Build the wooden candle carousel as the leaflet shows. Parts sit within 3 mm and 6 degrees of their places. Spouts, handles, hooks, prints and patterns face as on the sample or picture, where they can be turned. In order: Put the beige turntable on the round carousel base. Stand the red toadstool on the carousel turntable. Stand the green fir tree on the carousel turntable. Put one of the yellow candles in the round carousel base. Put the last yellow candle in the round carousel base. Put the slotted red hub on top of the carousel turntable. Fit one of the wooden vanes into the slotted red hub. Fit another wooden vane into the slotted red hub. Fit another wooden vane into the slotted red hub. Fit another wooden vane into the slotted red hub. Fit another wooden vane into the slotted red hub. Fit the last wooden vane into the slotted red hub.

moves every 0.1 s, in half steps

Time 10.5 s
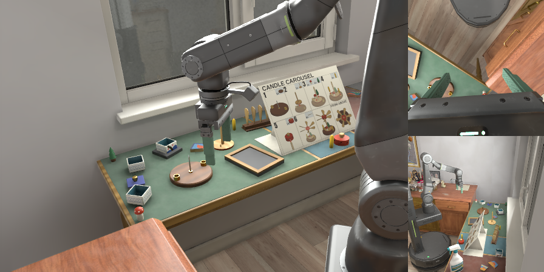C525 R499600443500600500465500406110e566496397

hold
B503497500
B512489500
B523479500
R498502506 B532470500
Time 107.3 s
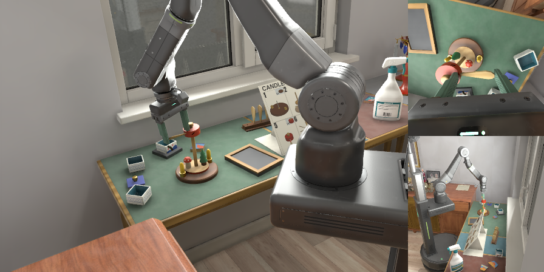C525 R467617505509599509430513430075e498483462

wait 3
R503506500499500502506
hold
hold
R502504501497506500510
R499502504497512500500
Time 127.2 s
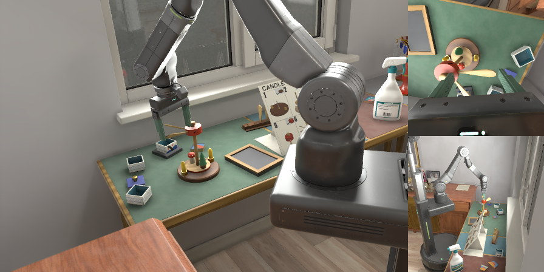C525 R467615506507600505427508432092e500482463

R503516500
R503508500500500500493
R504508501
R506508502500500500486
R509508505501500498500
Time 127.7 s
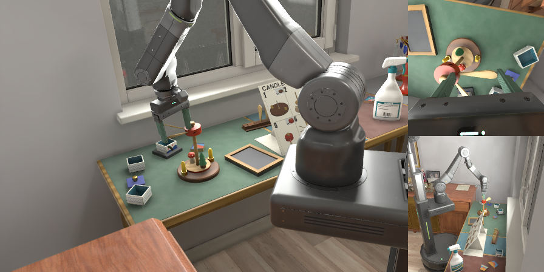C525 R467616507508599507427510433081e499483464

R508508503502498497491
R508508503
R506508502500500500500
R506508502
hold
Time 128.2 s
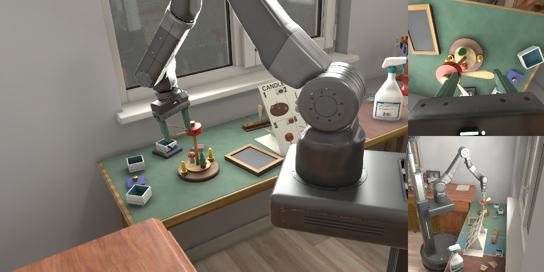C525 R468617508510599509427514433074e498483464

R506506499499500502500
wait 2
R503506500
R503506500499500502506
R501500498
R499490494
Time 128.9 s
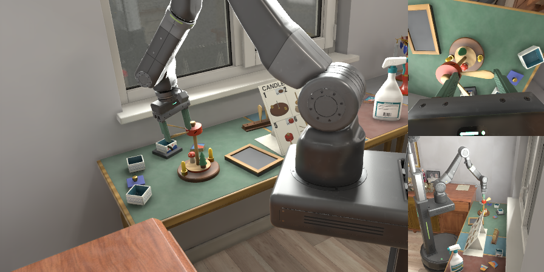C525 R468616508510599509427514433072e499483464

R498476493
R498460496499500502460
R507442508499502502460
R520432523500504500460
R542442547499506502460
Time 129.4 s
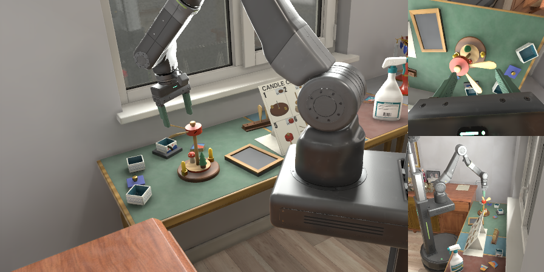C525 R470603511510599508426513434071e506477461

R559462568498508503460
R569488581498510503460
R570512582499510502478
R569524581499510502500
R569524581499510502500
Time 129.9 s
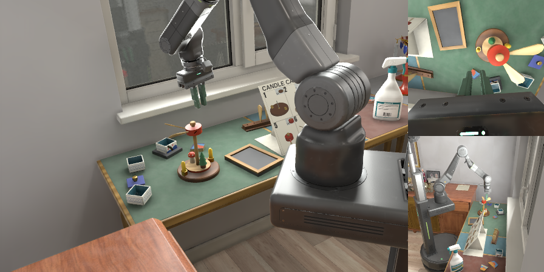C525 R489604533507600505420509441016e515477473

R570524580499510502500
R570524580500508503500
R570526580500508503500
R570526580499510502500
R569524581499510502500
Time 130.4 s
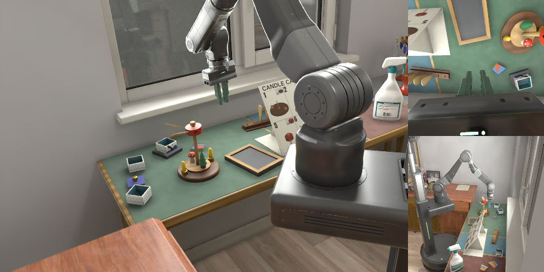C525 R508611556505600503415506448016e522485491

R569524581500508503500
R568524578500508503500
R568524578500510503500
R567524580500510503500
R569524581500510503500
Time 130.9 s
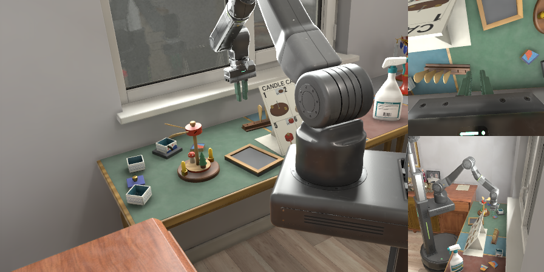C525 R526618579503600501410503456016e531496507

R570524580499510502500
R568524578499508502500
R564524575500508503500
R557524567500508503500
R538526545500506503500
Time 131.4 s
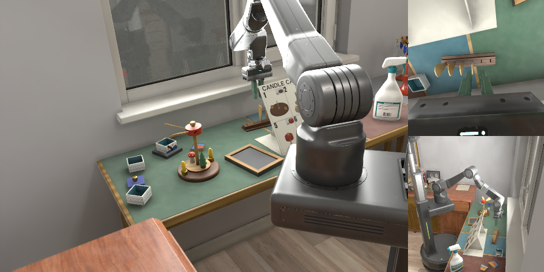C525 R543626599500600500407500463016e541512522

R520528520
R506520505
R503510500
R501502498
hold
hold
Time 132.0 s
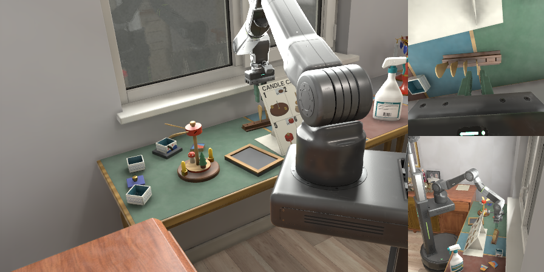C525 R545630601500600500407500464016e542517525

hold
R500498497
R498498496
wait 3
R500510497
R500522497
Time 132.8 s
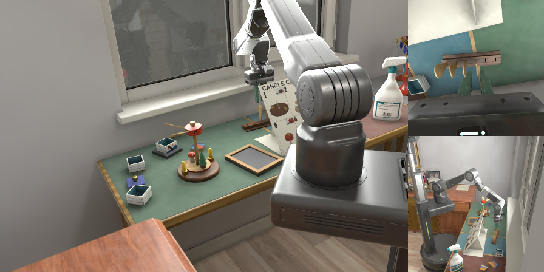C525 R544631600500600500407500464016e542518525

R500536497
R501542498
R501536498
R502524497
R500510497
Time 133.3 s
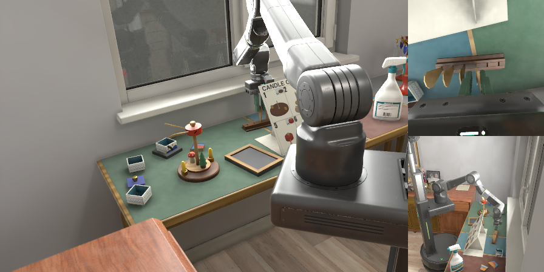C525 R544640600500600500407500464016e542524527

R500504497
hold
R501500498500500500484
hold
hold
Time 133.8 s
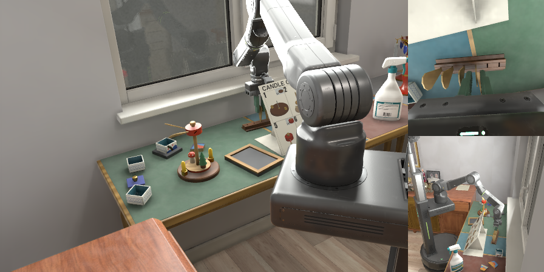C525 R544641600500600500407500464009e542524528

hold
hold
hold
R501482498
R501464496
R499446492500498497500
